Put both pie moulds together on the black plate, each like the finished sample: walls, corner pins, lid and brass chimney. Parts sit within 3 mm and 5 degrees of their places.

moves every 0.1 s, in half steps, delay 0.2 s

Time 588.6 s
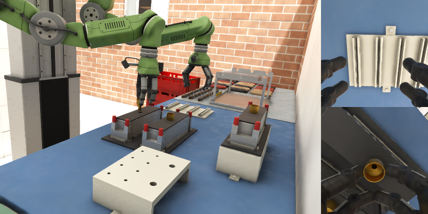C516 R489555458499600500473500596020t518482646i518518646m482505642r482493642e414502441 L542549522500600501413500549072t519544647i518456646m482456647r482544647e466499522

R498516501501500497500
R497516499
R496514500
R496510500
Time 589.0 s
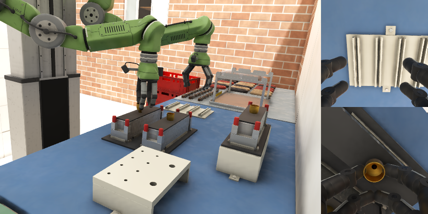C516 R489559458500600500473500596020t518482646i518518646m482505642r482493642e414504441 L542549522500600501413500549072t519544647i518456646m482456647r482544647e466499522

R497504499
hold
hold
hold
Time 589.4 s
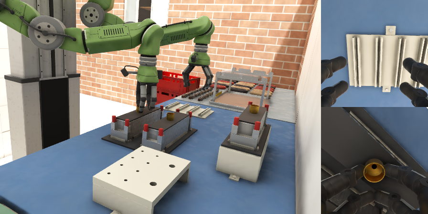C516 R489561458501600501473500596020t518482646i518518646m482505642r482493642e413505440 L542549522500600501413500549072t519544647i518456646m482456647r482544647e466499522

Rt500507498i500490497m500496499r500504499
R497498499t500499500i500499500m500499500r500501500
Ri500501500m500501500r500499500
Rt500499500i500501500m500502500r500498500
Rt500498500i500502500m500502500r500498500
R497496499t500497500i500502500m500503500r500497500
R498476501t500491500i500509500m500515502r500487502
R498454497m500518503r500484503
